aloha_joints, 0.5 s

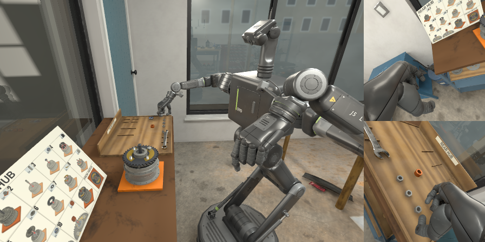R joints 114 117 -120 102 95 -49 -28, 290 -572 39, 1 0 -100, 99 17 1, 16, tips 17 25 107, 17 68 108, 7 43 74, -10 40 66, -21 39 59. L joints 77 85 -39 125 87 -91 38, 358 357 302, 0 -1 -100, -100 1 0, 33, tips 15 -14 124, 15 -80 125, 6 -43 74, -10 -40 66, -21 -39 60. Torso joints 315. Base. Camera 672 671 617, -35 -83 -43, -92 39 0
[1.346, 1.482, -0.687, 2.188, 1.515, -1.596, 0.672, 0.34, 0.015, -0.014, 0.124, 0.015, -0.080, 0.125, 0.006, -0.043, 0.074, -0.010, -0.040, 0.066, -0.021, -0.039, 0.060, 1.997, 2.035, -2.095, 1.774, 1.658, -0.856, -0.497, 0.16, 0.017, 0.025, 0.107, 0.017, 0.068, 0.108, 0.007, 0.043, 0.074, -0.010, 0.040, 0.066, -0.021, 0.039, 0.059, 0.315, 0.000, 0.000, 0.000]

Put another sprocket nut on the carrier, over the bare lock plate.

[1.347, 1.482, -0.687, 2.188, 1.515, -1.596, 0.672, 0.34, 0.014, -0.013, 0.124, 0.015, -0.080, 0.125, 0.007, -0.043, 0.074, -0.010, -0.040, 0.066, -0.021, -0.039, 0.060, 1.999, 2.032, -2.113, 1.766, 1.664, -0.841, -0.517, 0.17, 0.017, 0.025, 0.107, 0.017, 0.068, 0.108, 0.007, 0.044, 0.074, -0.010, 0.040, 0.066, -0.022, 0.040, 0.059, 0.315, 0.000, 0.000, 0.000]
